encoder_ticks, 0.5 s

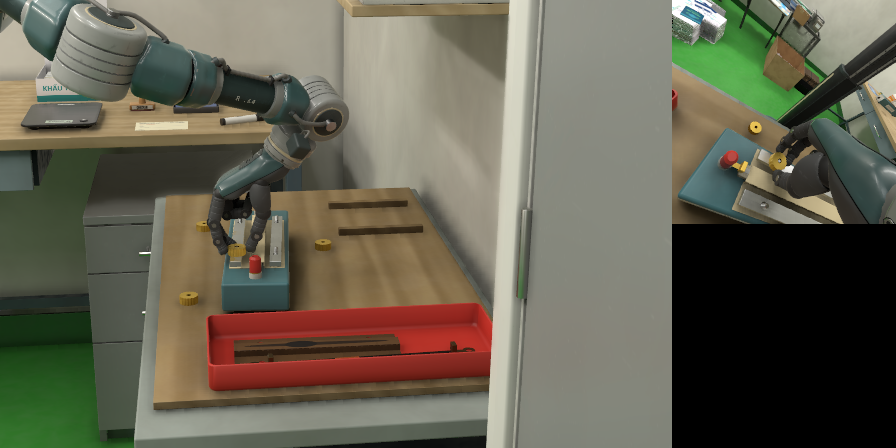R joints 62 48 -82 75 97 -103 -145, 447 -281 82, -1 2 -100, -99 15 1, 17, tips 14 37 125, 24 74 126, 5 63 126, -10 40 66, -21 39 59. Torso joints 792. Base. Camera 415 -1785 623, 10 94 -32, 99 -11 0
2752,2598,1111,2899,3155,881,395,17,14,37,125,24,74,126,5,63,126,-10,40,66,-21,39,59,792,0,0,2048

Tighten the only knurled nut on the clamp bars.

2752,2599,1109,2899,3149,882,397,42,15,17,124,24,80,125,6,75,125,-10,40,66,-21,39,60,791,0,0,2048
